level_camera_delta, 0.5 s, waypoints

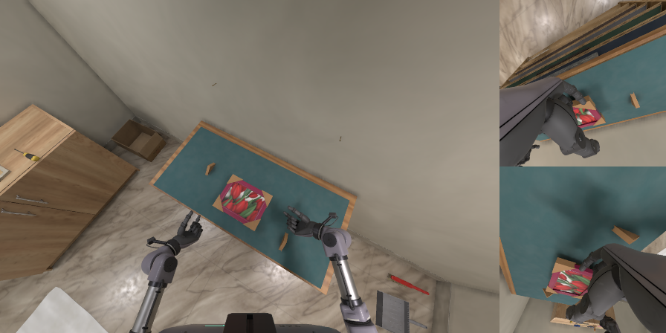R 172 782 107, -77 5 63, -12 97 -22, 45, tips 15 5 125, 24 87 125, 5 43 74, -11 40 66, -27 37 59. L -245 784 88, 38 4 92, -22 -97 13, 46, tips 15 -5 124, 24 -88 125, 5 -43 74, -11 -40 66, -27 -38 59. Base. Head 0 67. Camera 956, 0 92 39, 100 0 0

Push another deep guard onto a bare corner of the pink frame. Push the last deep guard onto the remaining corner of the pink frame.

done
